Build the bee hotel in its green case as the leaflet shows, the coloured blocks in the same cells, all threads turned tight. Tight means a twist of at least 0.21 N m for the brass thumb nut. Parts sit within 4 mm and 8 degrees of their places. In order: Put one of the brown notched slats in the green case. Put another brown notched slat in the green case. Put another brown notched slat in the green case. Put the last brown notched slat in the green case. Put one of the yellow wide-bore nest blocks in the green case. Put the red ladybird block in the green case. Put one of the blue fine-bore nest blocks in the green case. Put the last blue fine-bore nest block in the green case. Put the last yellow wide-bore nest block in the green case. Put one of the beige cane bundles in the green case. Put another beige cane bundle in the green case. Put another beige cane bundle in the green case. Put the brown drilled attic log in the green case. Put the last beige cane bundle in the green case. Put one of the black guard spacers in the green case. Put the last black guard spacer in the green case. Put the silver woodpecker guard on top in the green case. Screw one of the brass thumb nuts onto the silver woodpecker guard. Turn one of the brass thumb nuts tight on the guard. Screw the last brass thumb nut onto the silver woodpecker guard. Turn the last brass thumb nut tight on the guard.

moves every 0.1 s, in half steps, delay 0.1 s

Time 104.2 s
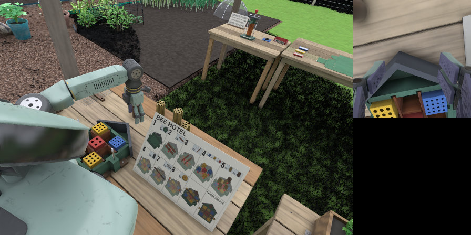C542 R464666430500600498561499421076e396617373

R630500529502514500500
R639500516502514498500
R643502506502514498500
R646504494502514500500
R643506484502512500500
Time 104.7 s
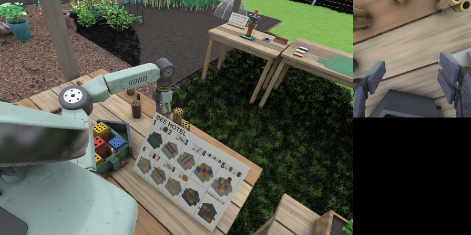C542 R497666436500600499551499414076e422617387

R621510479502510500500
R593512481502508498500
R557510487
R526506495500502498500
hold
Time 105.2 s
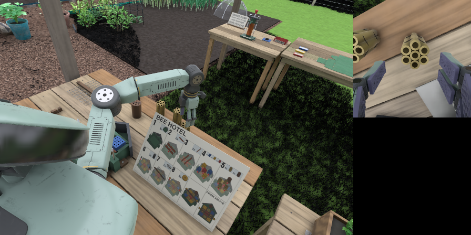C542 R525668432500600500544500410076e445619392

hold
hold
R500524498502500500500
R500546498502502502500
R498554498
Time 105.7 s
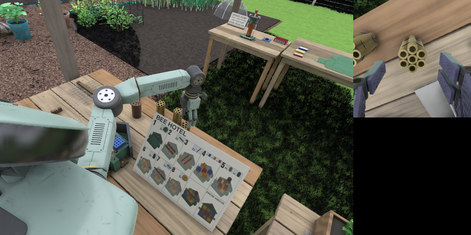C542 R526670432500600500544500410076e445619392

R500542500500500500500
R500522500
R500508500
hold
hold
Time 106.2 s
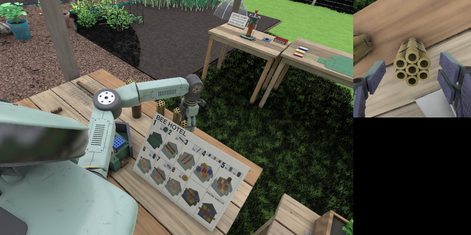C542 R526679432500600500543500410076e444623393

R500500498500500500468
hold
R500500500
hold
hold
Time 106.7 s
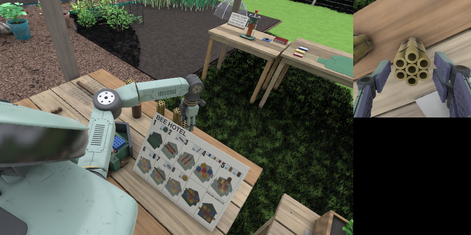C542 R525679432500600500543500410057e444623393

hold
hold
hold
R500494500500500500494
R498470500
R492438500498502500500
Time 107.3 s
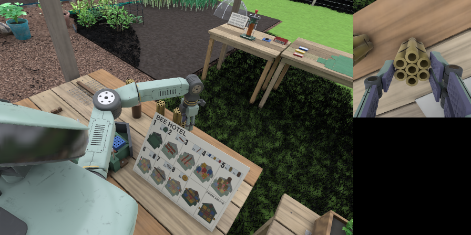C542 R525678432500600500543501410049e444623393

R468408502500510500500
R440392505500516500500
R408404505500524500500
R384422501498532500500
R371448493498538500500
